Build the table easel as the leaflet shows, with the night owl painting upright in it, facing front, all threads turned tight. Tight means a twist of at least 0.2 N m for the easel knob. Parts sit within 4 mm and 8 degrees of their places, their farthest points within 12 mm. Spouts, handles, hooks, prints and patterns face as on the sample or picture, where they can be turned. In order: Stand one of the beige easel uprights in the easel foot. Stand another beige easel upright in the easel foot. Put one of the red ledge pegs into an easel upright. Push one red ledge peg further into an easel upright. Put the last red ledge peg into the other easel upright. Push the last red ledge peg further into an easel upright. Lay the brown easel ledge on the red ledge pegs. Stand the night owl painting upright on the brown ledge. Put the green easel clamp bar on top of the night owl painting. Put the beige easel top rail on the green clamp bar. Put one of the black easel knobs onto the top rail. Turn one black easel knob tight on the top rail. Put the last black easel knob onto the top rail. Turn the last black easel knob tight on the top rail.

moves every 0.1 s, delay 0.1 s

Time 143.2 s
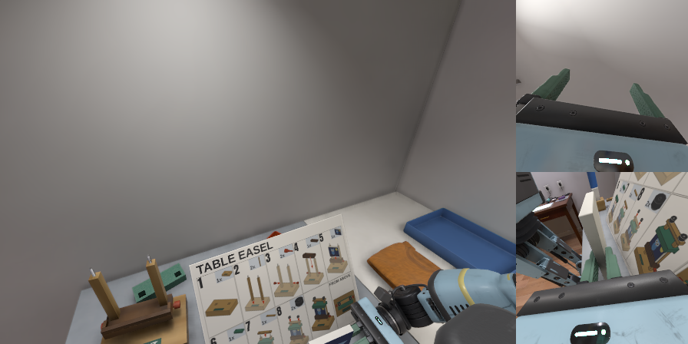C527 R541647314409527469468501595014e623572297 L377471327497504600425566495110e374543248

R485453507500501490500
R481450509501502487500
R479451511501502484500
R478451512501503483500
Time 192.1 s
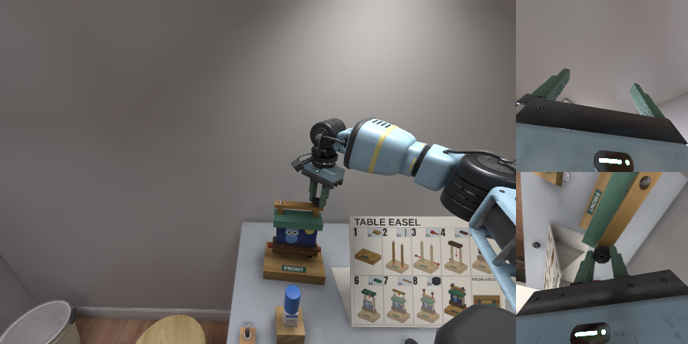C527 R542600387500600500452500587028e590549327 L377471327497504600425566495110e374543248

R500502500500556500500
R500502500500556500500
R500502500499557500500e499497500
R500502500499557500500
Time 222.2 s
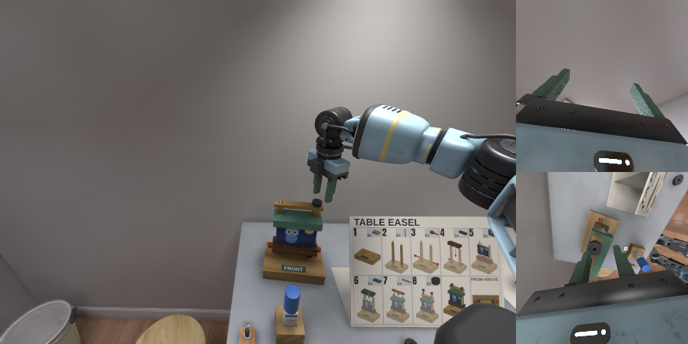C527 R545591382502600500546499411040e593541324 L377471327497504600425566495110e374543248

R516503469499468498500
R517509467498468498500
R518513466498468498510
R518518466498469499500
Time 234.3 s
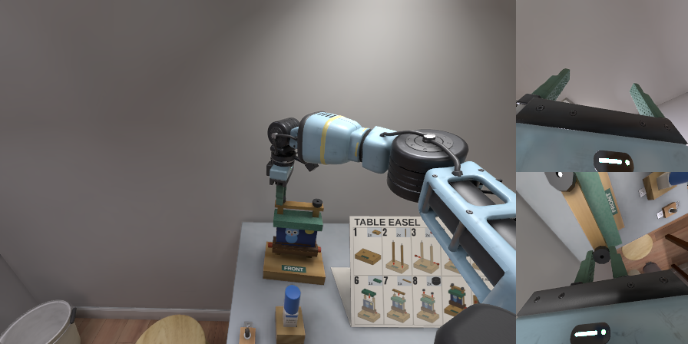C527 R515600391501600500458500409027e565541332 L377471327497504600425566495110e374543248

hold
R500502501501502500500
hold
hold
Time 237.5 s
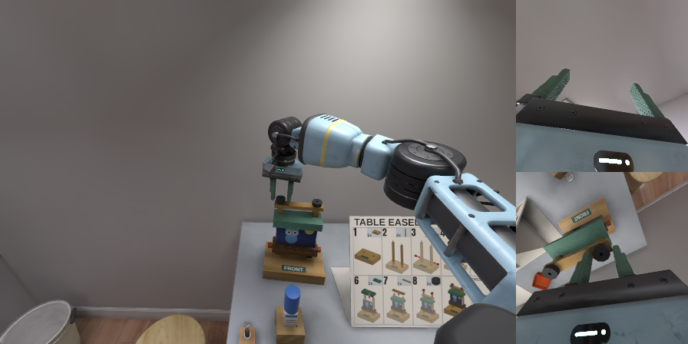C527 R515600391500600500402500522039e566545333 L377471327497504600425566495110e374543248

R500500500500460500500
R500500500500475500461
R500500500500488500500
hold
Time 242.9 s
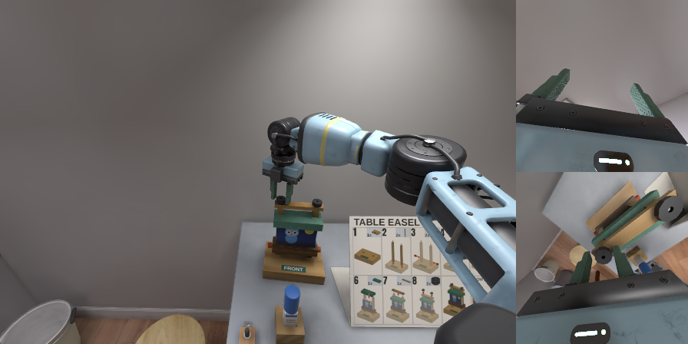C527 R515600391501600500589499454039e565543333 L377471327497504600425566495110e374543248

R500501500500443500500e501499500
R500500500501443500500
R500499500501442500500
R500499500500443500500
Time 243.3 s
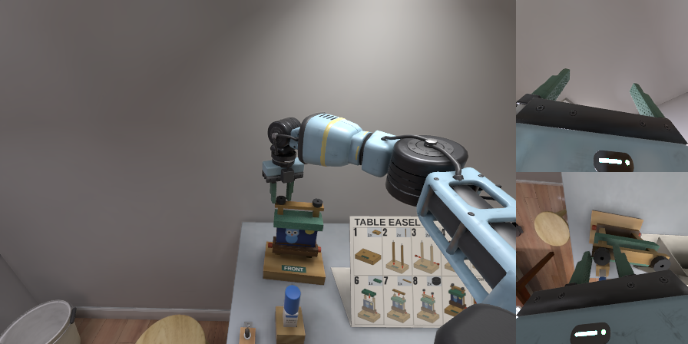C527 R515600391501600501593499536039e566543333 L377471327497504600425566495110e374543248

R500501500500442500500
R499501500500443500500
R500500500500443500500
R500500500500443500500
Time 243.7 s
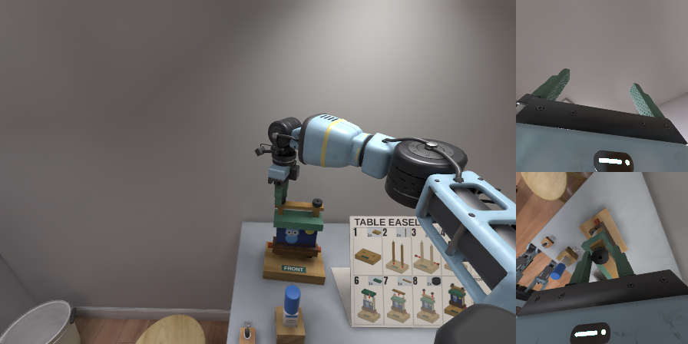C527 R515600391500600500534500594039e566544333 L377471327497504600425566495110e374543248

R500500500500443499500
R500500500500443499500e499498499
R500500500500443500500
R500500500500442500500
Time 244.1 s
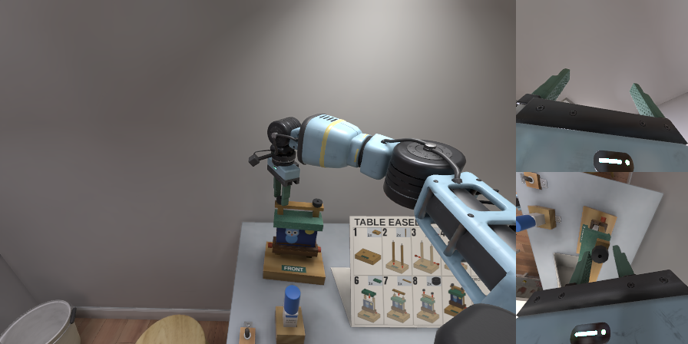C527 R515600391501600500452500588039e566545333 L377471327497504600425566495110e374543248

R500501500500443500500
R500500500500443500500
R500500500500443500500
R500500500500446500500
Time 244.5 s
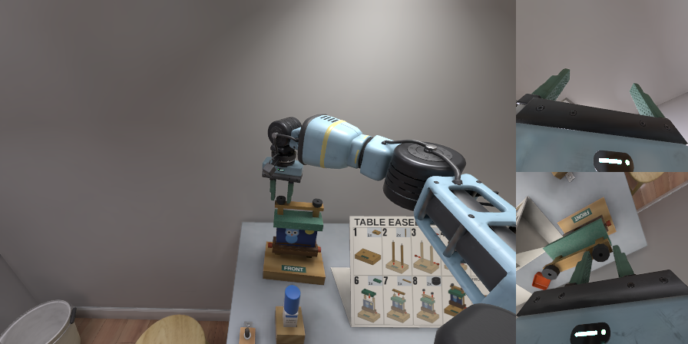C527 R515600391500600500402500522039e566546333 L377471327497504600425566495110e374543248

R500500500500459500500
R500500500500475500461
R500500500500488500500
hold
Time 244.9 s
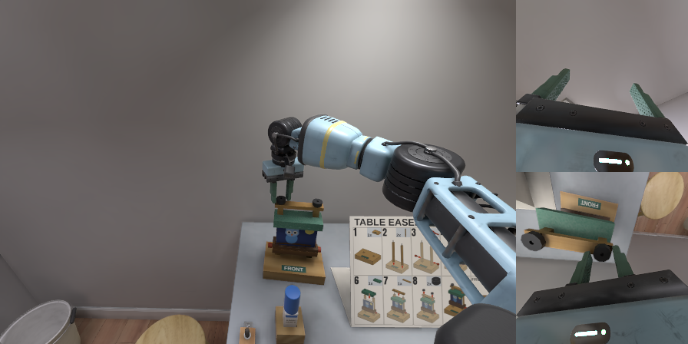C527 R515600391500600500405500470031e566547333 L377471327497504600425566495110e374543248

hold
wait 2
R500501500500525500500
R500502500500549500500e500496500
R500502500500558500500
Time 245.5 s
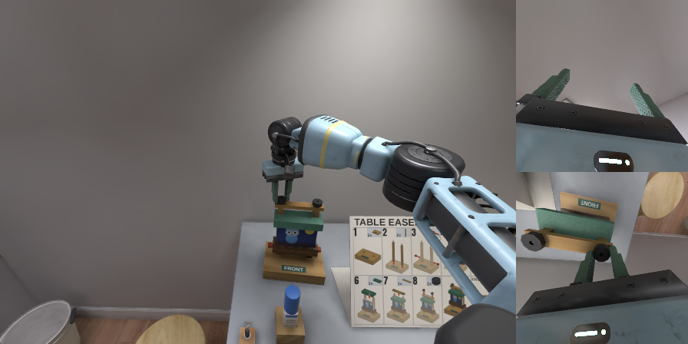C527 R515600391500600500402500482028e566547333 L377471327497504600425566495110e374543248

R500502500500558500500
R500502500500558500500
R500502501500558501500
R499502501500559501500
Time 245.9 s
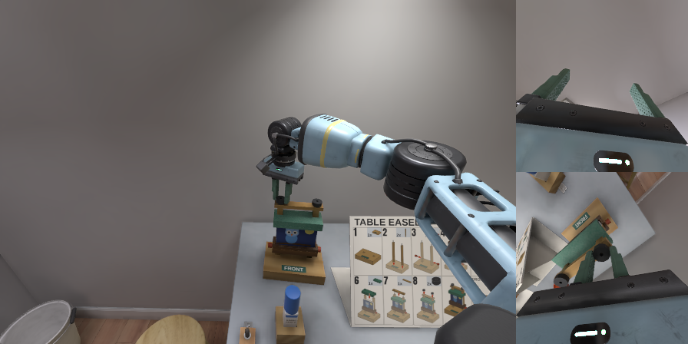C527 R515600391501600500422501563028e566545333 L377471327497504600425566495110e374543248

R499502500500559500500
R498502500501558500500
R499502501501558501500e501496499
R499502501501559501500
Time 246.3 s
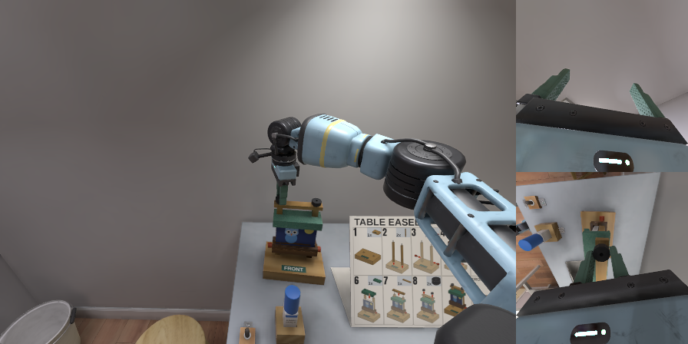C527 R515600391501600500498500600028e566545333 L377471327497504600425566495110e374543248

R499502501501559501500
R499502502501559500500
R499502502501559500500
R499502502501559500500
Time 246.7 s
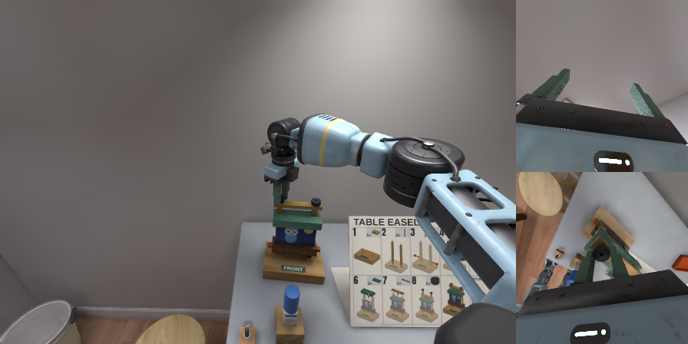C527 R515600391501600499575500566028e565544333 L377472327497504600425566495110e374543249

R500502502501559500500
R500502502501559500500
R500502502502558500500
R501502502502558500500e503495500
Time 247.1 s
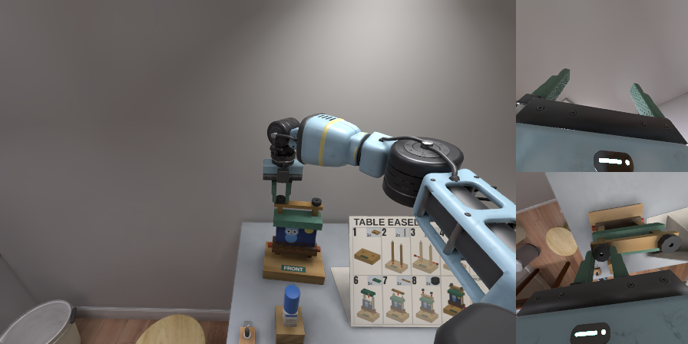C527 R515600391501600499599499485028e565544333 L377472327497504600425566495110e374543249

R501502502501559500500
R501502502501559500500
R501502502501559499500
R501502502501559500500
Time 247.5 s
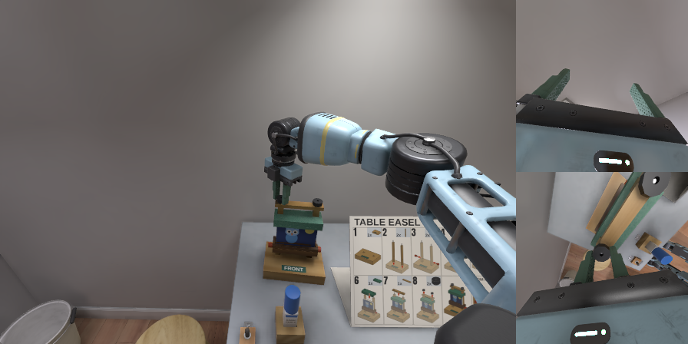C527 R515600391500600499552499415028e565542333 L377471327497504600425566495110e374543249

R501502501501559500500
R502502501500559499500
R501502501500555500500e499495499
R501502501500535500500
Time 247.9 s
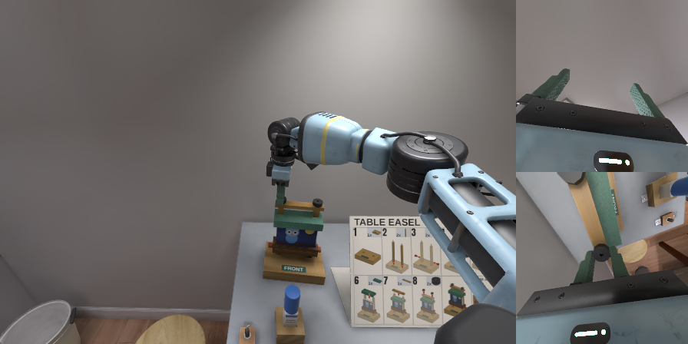C527 R515600391500600500468500405028e565541333 L377471327497504600425566495110e374543248

hold
hold
hold
R501501500500500499511
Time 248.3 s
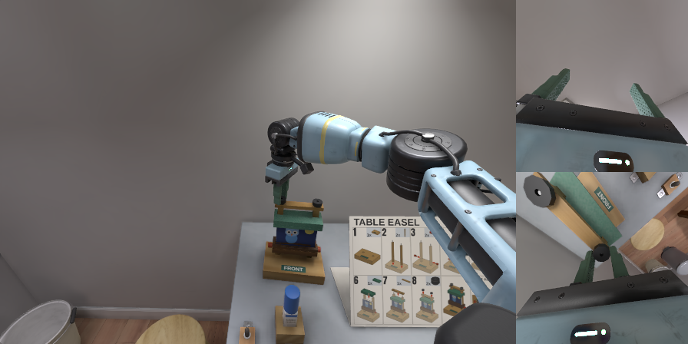C527 R515600391500600500441500419028e565540333 L377472327497504600425566495110e374543249

R501501500500496499500
R500500501501476500500
R500499501501455500500
R500500500500444500500
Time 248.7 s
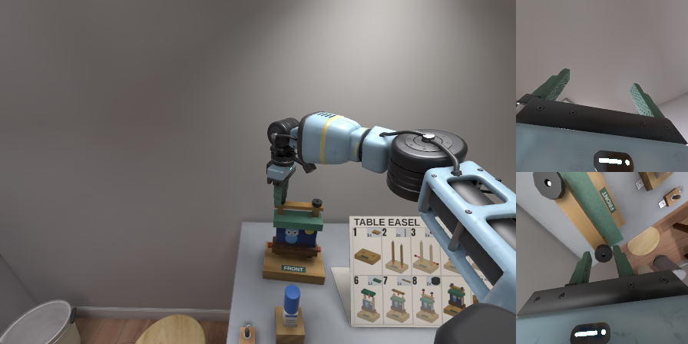C527 R515600391501600501461501408039e565541332 L377471327497504600425566495110e374543248

R500500499500442500500
R500500500500443500500
R501500500500444500500
R500501500500443500500
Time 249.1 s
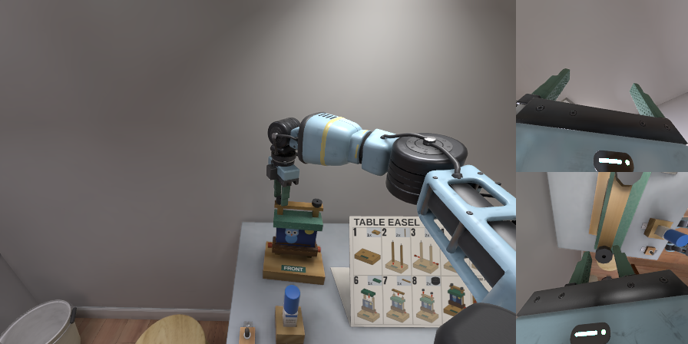C527 R515600391500600500544500410039e566542333 L377471327497504600425566495110e374543248

R500500500501443500500
R500500500501442500500
R500500500500442499500e499499500
R500501500500443499500
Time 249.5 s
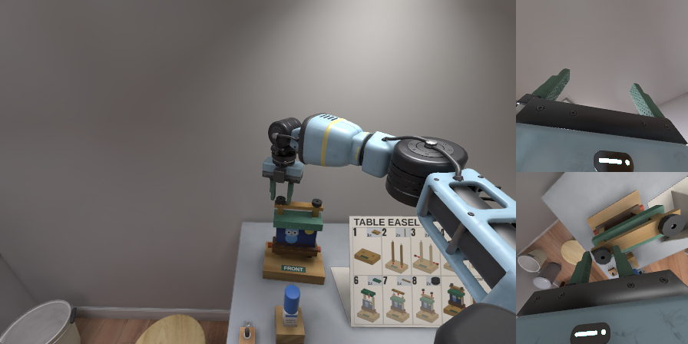C527 R515600391500600500596500473039e566544333 L377471327497504600425566495110e374543248

R499500500500442500500
R500500500500443500500
R500500500500443500500
R500500500500443500500
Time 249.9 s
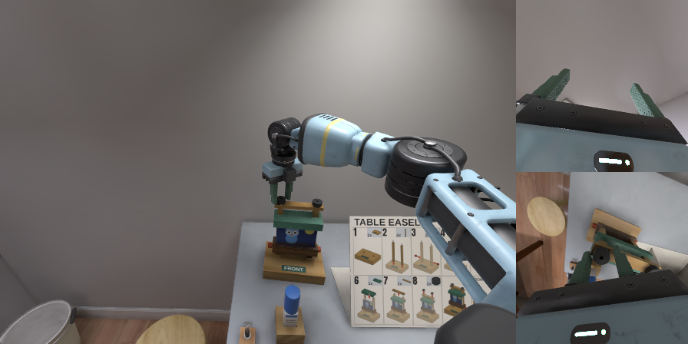C527 R515600391501600500584499555039e566544333 L377471327497504600425566495110e374543248

R500500500500443500500
R500501500500443500500
R500501500500443500500e500499500
R500500500500443500500
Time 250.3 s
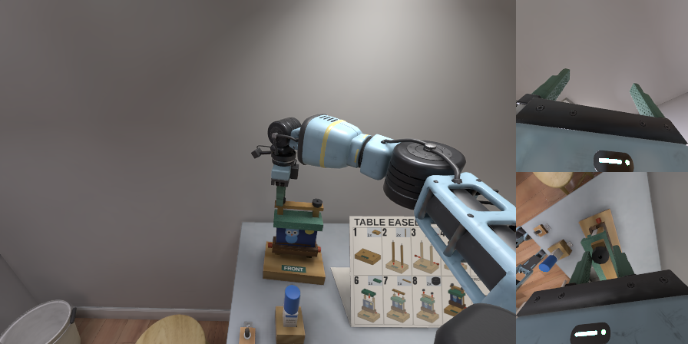C527 R515600391500600500514500599039e566545333 L377471327497504600425566495110e374543248

R500499500501443500500
R500500500501443500500
R500501500500443500500
R500501500500443499500
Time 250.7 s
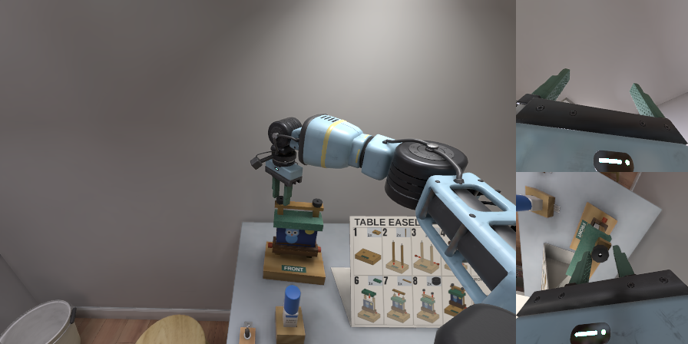C527 R515600391500600501435500576039e567545333 L377471327497504600425566495110e374543248

R500500500500442499500
R500500500500442500500
R500500500500446500500
R500500500500459500500
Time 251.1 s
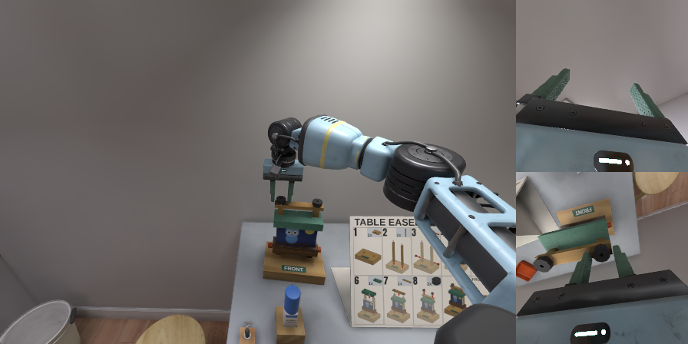C527 R515600391500600500400500502039e566546333 L377471327497504600425566495110e374543248

R500500500500475500460e499497500
R500500500500488500500
hold
hold
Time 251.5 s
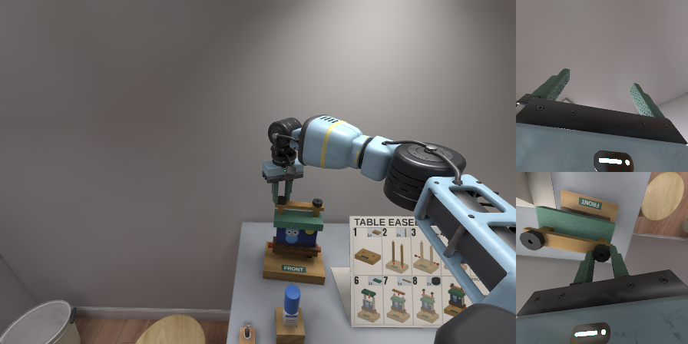C527 R515600391500600500405500469028e566546333 L377471327497504600425566495110e374543248

hold
hold
R500501500500524500500
R500501500500549500500
R500501500500558500500
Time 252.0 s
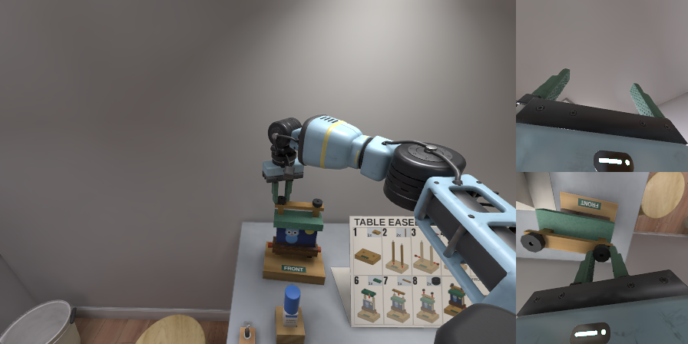C527 R515600391500600500402501482028e566546333 L377471327497504600425566495110e374543248

R500501501500558500500
R500502501500558501500
R500502500500559501500
R499502500500559501500
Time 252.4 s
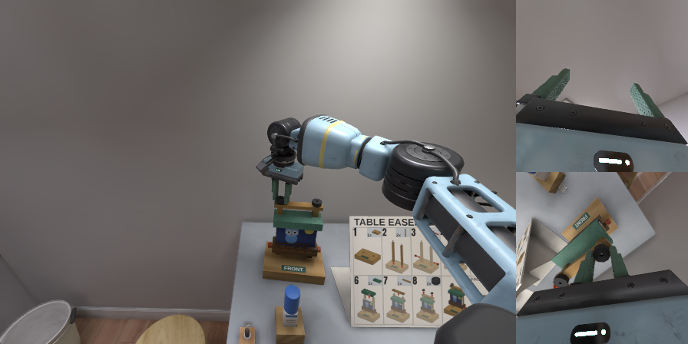C527 R515600391501600500423501563028e566546333 L377471327497504600425566495110e374543248

R499502501501558501500e501496500
R499502501501559501500
R499502501501559501500
R499502501501559500500
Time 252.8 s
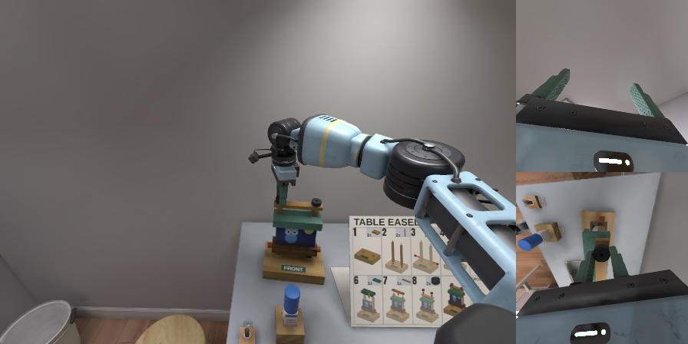C527 R515600391501600499498501600028e566545333 L377471327497504600425566495110e374543249

R499502502501558500500
R499502502501559500500
R499502502501559500500
R500502502502559500500
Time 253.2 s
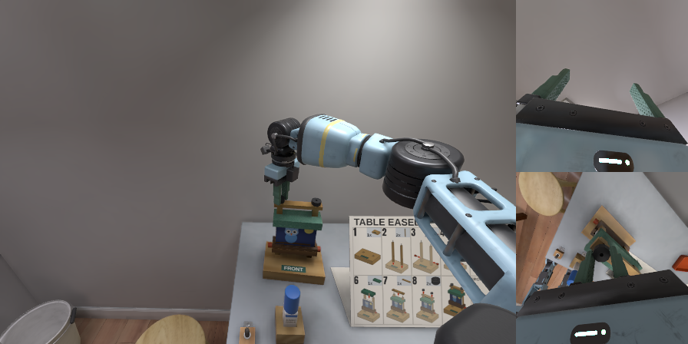C527 R515600391501600499575500566028e565545333 L377471327497504600425566495110e374543249

R500502502502559500500e503495499
R501502502501559500500
R500502502501559500500
R501502502501559499500
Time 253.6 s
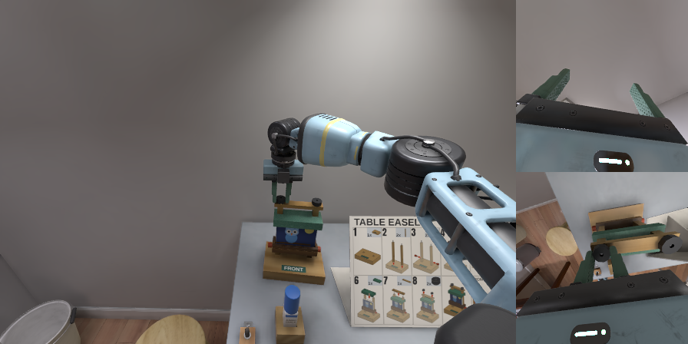C527 R515600391500600499599500485028e565543333 L377471327497504600425566495110e374543249

R501502502501559499500
R501502501501558500500
R501502501501559499500
R502502501501559499500
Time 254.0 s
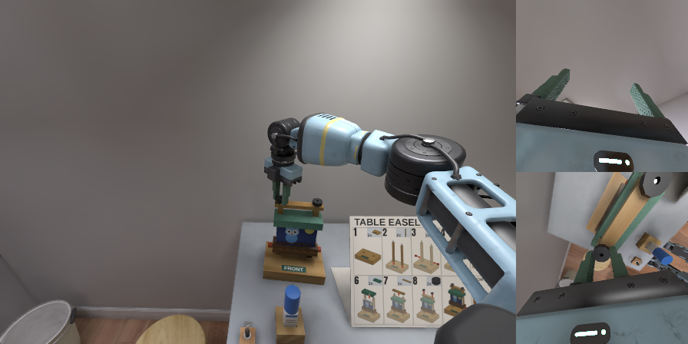C527 R515600391500600499552499415028e565543333 L377471327497504600425566495110e374543248

R501502501500559500500e500495499
R502502501500559500500
R501502501500555499500
R501502500500535500500
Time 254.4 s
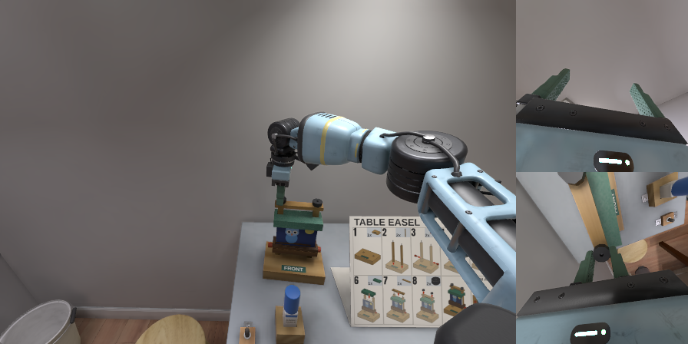C527 R515600391500600500468500405028e565541333 L377471327497504600425566495110e374543249

hold
R501502501500502500500
R501502501
hold
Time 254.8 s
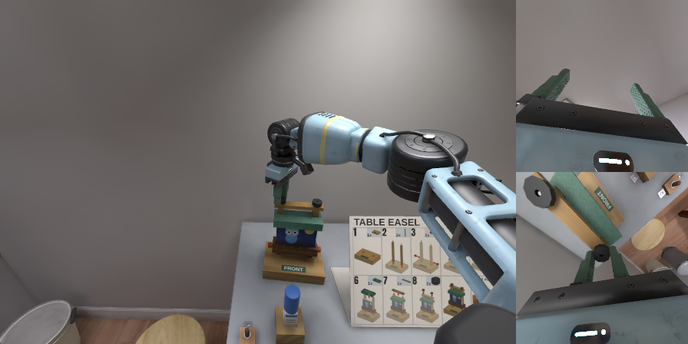C527 R515600391500600500441500419028e565541333 L377471327497504600425566495110e374543249

R501502500500499500511
R501501500
R501500500500496500500
R500498501500477500500
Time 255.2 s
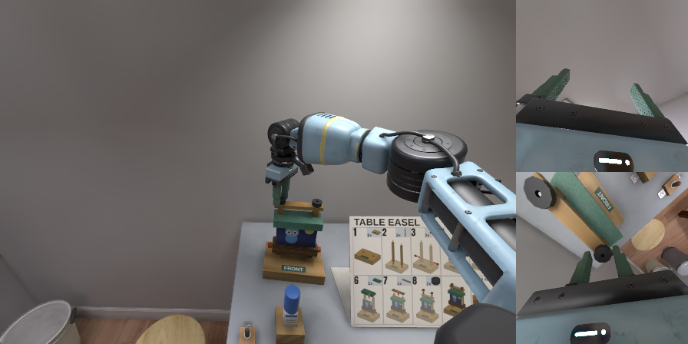C527 R515601391500600500441500419039e565541332 L377472327497504600425566495110e374543248

R500499500500457500500
R500500500501447500500
R500500500501446500500
R500500500500446499500
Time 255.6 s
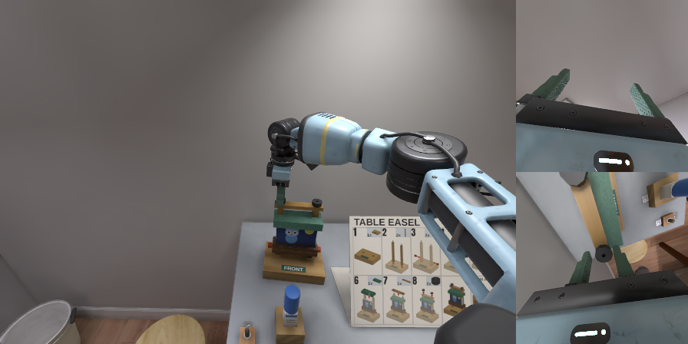C527 R515600391500600500489500401039e566542333 L377471327497504600425566495110e374543248

R500501500500445499500
R499500500500445500500
R501500500500446500500e501499500
R501500500500445500500
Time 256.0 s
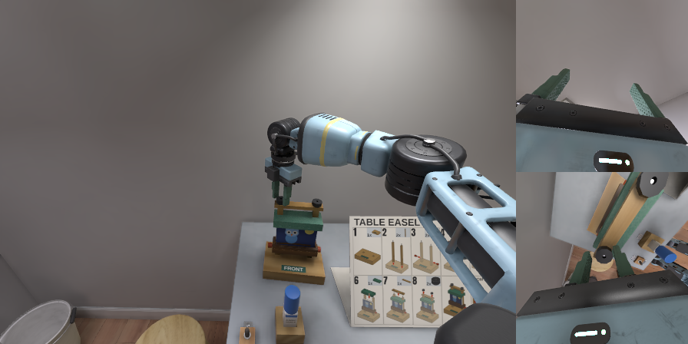C527 R515600391501600500564500424039e566543333 L377471327497504600425566495110e374543248

R500500500500445500500
R499501500500445500500
R500501500500445500500
R500500500500445500500
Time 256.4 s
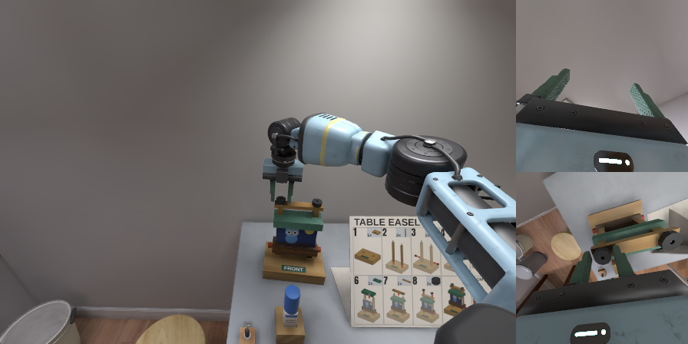C527 R515600391500600500600500494039e566543333 L377471327497504600425566495110e374543248

R500500500501446500500
R500500500501446500500
R500500500500445500500
R500500500500445500500
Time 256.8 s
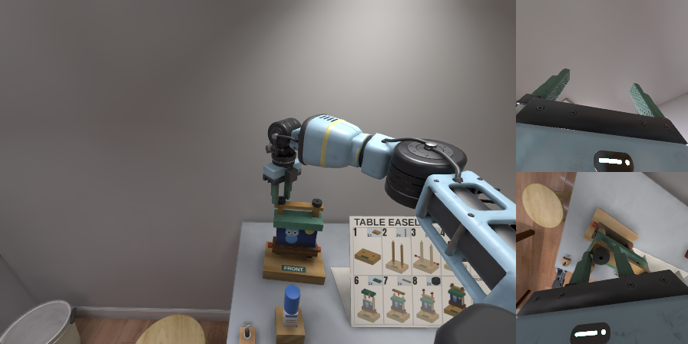C527 R515600391500600501573499568039e566545333 L377471327497504600425566495110e374543248

R500501500500448500500e499498500
R500501500500461499500
R499499500500476500461
R500500500500489500500
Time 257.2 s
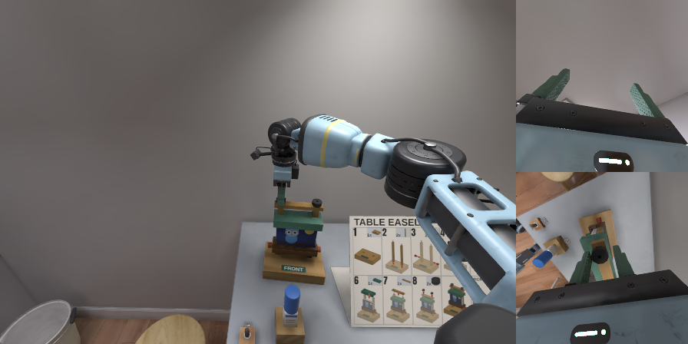C527 R515600391501600500510500600039e566545333 L377471327497504600425566495110e374543248

hold
hold
hold
hold
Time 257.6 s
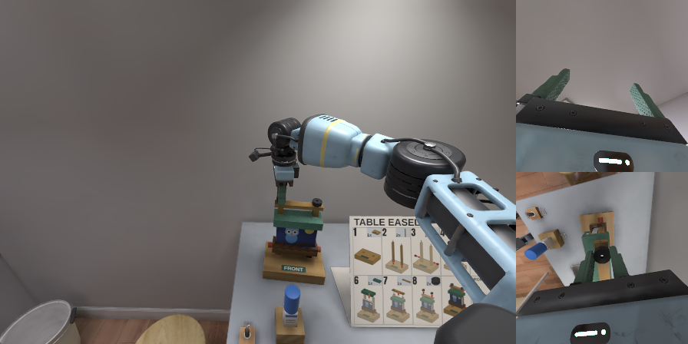C527 R515600391500600500500500600028e566545333 L377471327497504600425566495110e374543248

hold
R500502500500524500500
R500504500500547500500
R500505500500556500500
R500505500500558500500
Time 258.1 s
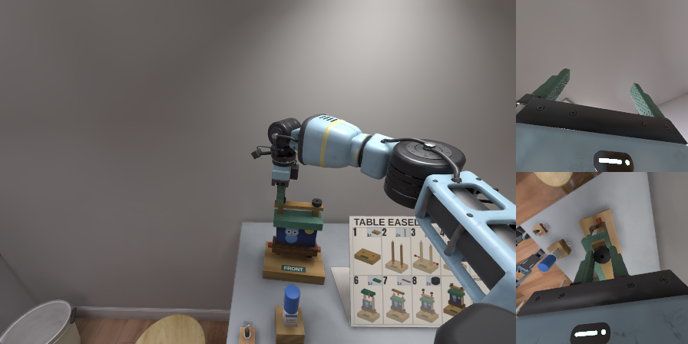C527 R515600391500600500533500594028e566545333 L377471327497504600425566495110e374543249

R500505501500558500500
R500506501500558501500
R500506501500558501500
R500506501500558501500
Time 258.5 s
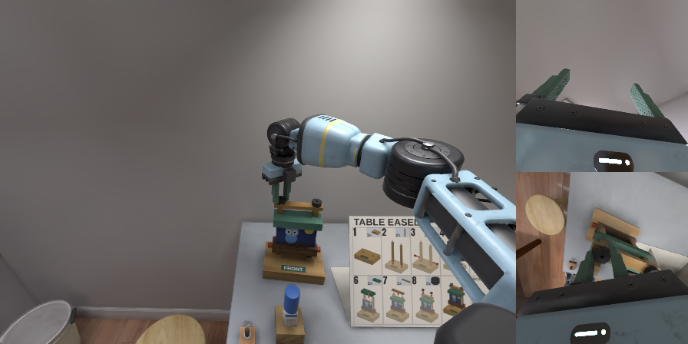C527 R515600391501600500592499538028e565544333 L377472327497504600425566495110e374543249

R500506501500558501500e502497500
R500507501501554501500
R500507501501535501500
hold
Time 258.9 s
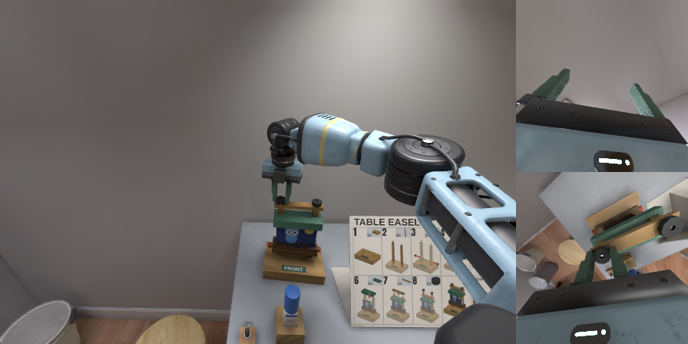C527 R515600391502600500590498457028e565543333 L377472327497504600425566495110e374543249

hold
hold
R500507502501523501500
R500507502501542501500
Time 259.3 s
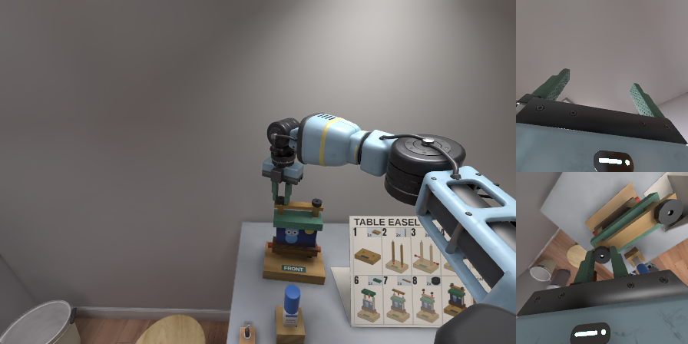C527 R515600391502600500585498448028e565543333 L377471327497504600425566495110e374543249

R500507502501532501500
hold
hold
R499507501501502501500
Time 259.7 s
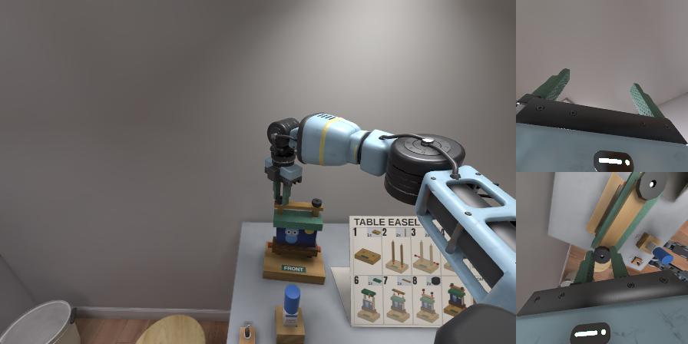C527 R515600391501600499559499419028e565542333 L377471327497504600425566495110e374543249

hold
hold
R500507502501510501500
R500507502501517501500
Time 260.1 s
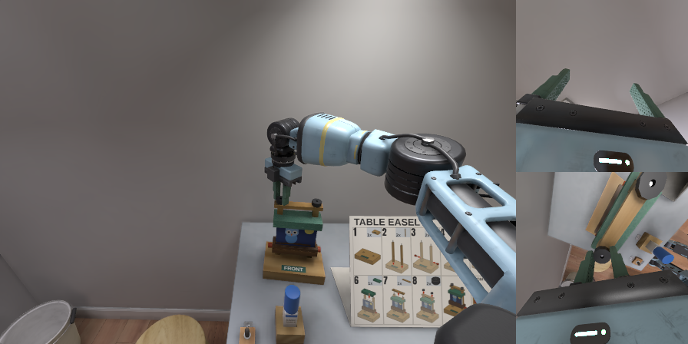C527 R515600391501600499558499419028e565542333 L377471327497504600425566495110e374543249

R500507502501514501500
hold
hold
R500504502501501501500
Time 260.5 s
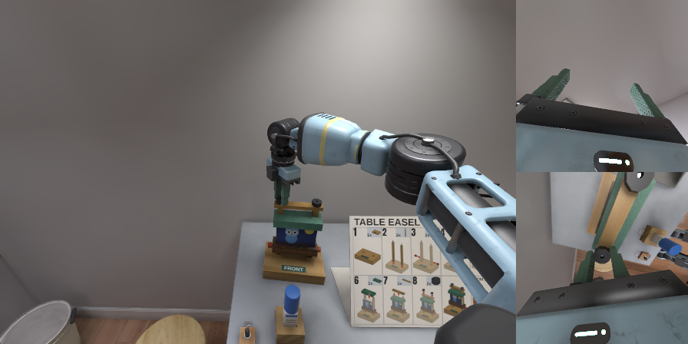C527 R515600391501600499545499411028e565542333 L377471327497504600425566495110e374543249

R500503503501500501500
R499502503
R499502502
hold
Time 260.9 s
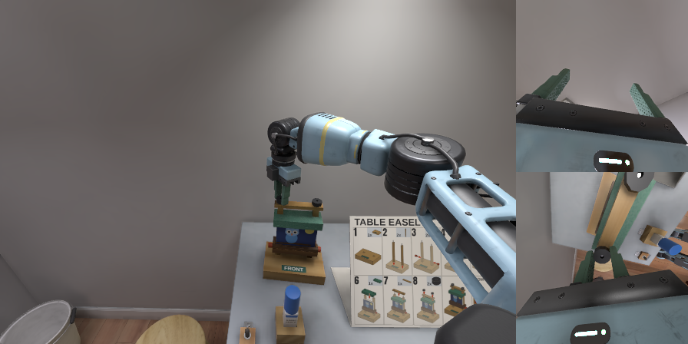C527 R515600391501600499545498411028e565542333 L377471327497504600425566495110e374543248

hold
R499502502502500501512
hold
hold
hold
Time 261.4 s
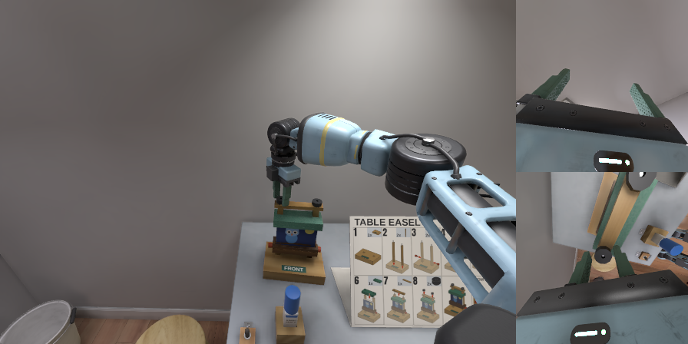C527 R515600391501600500546499411040e565542333 L377471327497504600425566495110e374543248

hold
hold
R500501500
hold
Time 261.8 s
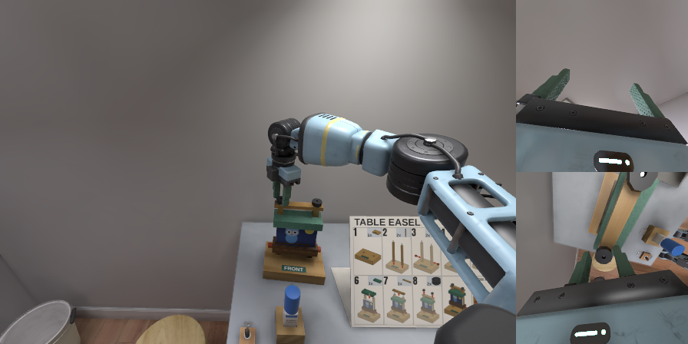C527 R515600391500600501545500411040e566542333 L377471327497504600425566495110e374543248

hold
R500495500
R501488499
R502475496
R504466491
